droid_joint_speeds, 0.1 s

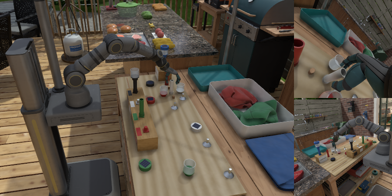R joints -10 50 13 73 -53 37 69, 641 144 100, 0 0 -100, 96 -27 0, 47, tips 13 9 104, 20 68 105, 5 70 105. Torso joints 533. Base. Camera 220 -1162 872, 16 82 -55, 98 -19 0

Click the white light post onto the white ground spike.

[0.00, 0.00, 0.00, 0.00, 0.00, 0.00, 0.00, 0.52, 0.002, 0.010, 0.000, 0.000, -0.019, 0.000, 0.000, -0.016, 0.000, 0.000, 0.000, 0.000, 0.00]
